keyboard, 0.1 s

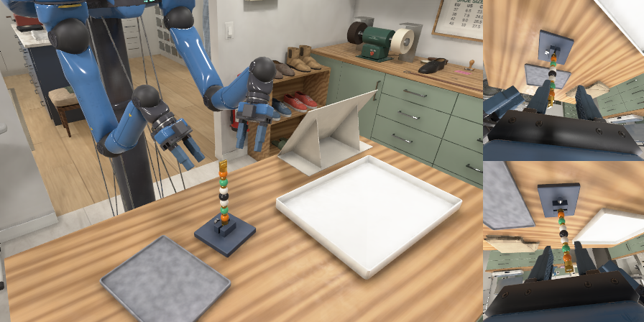R -136 489 799, 60 73 -33, 49 0 87, 42. L 22 456 829, -18 86 -48, 85 -11 -51, 50. Base. Camera 730, 0 52 85, 100 0 0

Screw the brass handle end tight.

L> d9 f2 w9 k3 q2 j3
